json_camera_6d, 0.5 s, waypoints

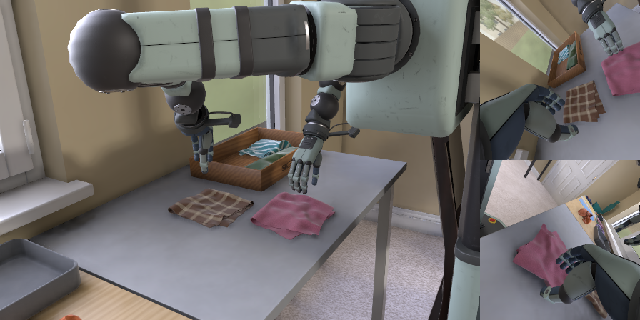R 168 61 1103, 2 95 31, -58 26 -77, 47, tips 13 10 104, 18 69 105, 3 69 105, -11 70 102. L -70 5 941, 5 91 41, -3 42 -91, 40, tips 12 -13 104, 18 -66 105, 3 -65 106, -10 -66 102. Base. Camera 1223, -4 -94 -33
{"right": {"position": [0.168, 0.061, 1.103], "rotation": [0.814, 0.167, -0.556, -0.581, 0.260, -0.771], "gripper": 0.047, "thumb": [0.013, 0.010, 0.104], "index": [0.018, 0.069, 0.105], "middle": [0.003, 0.069, 0.105], "ring": [-0.011, 0.070, 0.102]}, "left": {"position": [-0.070, 0.005, 0.941], "rotation": [0.998, -0.034, -0.046, -0.027, 0.415, -0.909], "gripper": 0.040, "thumb": [0.012, -0.013, 0.104], "index": [0.018, -0.066, 0.105], "middle": [0.003, -0.065, 0.106], "ring": [-0.010, -0.066, 0.102]}, "base": [0.000, 0.000, 0.000]}

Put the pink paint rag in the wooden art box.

{"right": {"position": [0.169, 0.103, 1.115], "rotation": [0.827, 0.163, -0.538, -0.562, 0.214, -0.799], "gripper": 0.047, "thumb": [0.013, 0.010, 0.104], "index": [0.018, 0.069, 0.105], "middle": [0.003, 0.069, 0.105], "ring": [-0.011, 0.070, 0.102]}, "left": {"position": [-0.070, 0.005, 0.941], "rotation": [0.998, -0.034, -0.046, -0.028, 0.415, -0.910], "gripper": 0.040, "thumb": [0.012, -0.013, 0.105], "index": [0.018, -0.066, 0.105], "middle": [0.003, -0.065, 0.106], "ring": [-0.010, -0.067, 0.102]}, "base": [0.000, 0.000, 0.000]}
